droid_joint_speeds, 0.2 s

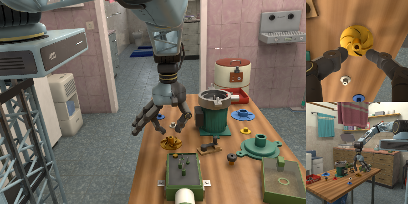R joints 46 83 60 134 -106 64 -98, 472 81 68, -1 0 -100, -99 -14 1, 31, tips 0 -28 176, 30 124 157, 0 26 178, -30 124 157. Torso joints 678. Base. Camera 486 -658 488, -8 92 -39, 100 6 -7

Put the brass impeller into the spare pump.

[0.00, -0.01, 0.00, 0.01, -0.04, 0.00, 0.03, 0.80, 0.000, 0.000, 0.000, 0.000, 0.000, 0.000, 0.000, 0.000, 0.000, 0.000, 0.000, 0.000, 0.000, 0.000, 0.000, 0.00]
